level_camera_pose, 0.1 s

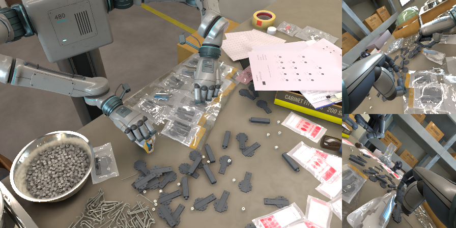R -98 711 532, 42 83 -37, 62 -56 -55, 0, tips 16 40 104, 21 50 102, 7 32 70, -8 29 64, -17 31 56. L 47 659 642, -15 98 -12, 8 13 99, 6, tips 17 -30 104, 18 -67 105, 6 -36 87, -9 -31 78, -19 -32 70. Camera 1562, -4 74 67, 100 5 0
R475678383542583463562444445000t500500500i500500500m500500500r500500500l500500500 L512665411485598488508513599006t500500500i500500500m500500500r500500500l500500500

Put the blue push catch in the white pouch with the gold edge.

R478681381536587467564451441000t502507496i501495496m500500499r499500498l500500501 L514663413485598488508513599006i501500500r500500499l501500500
